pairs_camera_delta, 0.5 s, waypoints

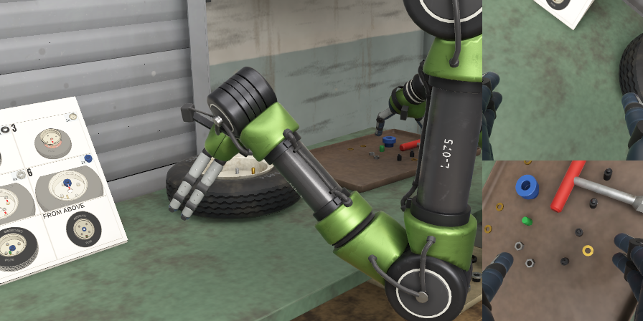R 408 -60 1666, 9 67 74, 91 24 -33, 109, tips 0 -64 146, 12 62 147, -12 62 147. L -67 40 1107, -42 69 59, 36 -47 81, 126, tips 0 75 146, 12 -74 146, -12 -74 146. Base. Camera 505, -4 -96 -29

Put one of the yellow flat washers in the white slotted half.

R: position x=+25 y=+29 z=+3 rotation rx=-29.4 ry=+13.7 rz=+12.2 grip=-41 thumb thumb_x=+0 thumb_y=+21 thumb_z=-4 index index_x=+0 index_y=-22 index_z=-5 middle middle_x=+0 middle_y=-22 middle_z=-6 | L: position x=+0 y=+0 z=+0 rotation rx=-0.1 ry=-0.1 rz=+0.3 thumb thumb_x=+0 thumb_y=-1 thumb_z=+0 index index_x=+0 index_y=+0 index_z=+0 middle middle_x=+0 middle_y=+0 middle_z=+0 | base forward=+0 left=+0 turn_left=+0.0
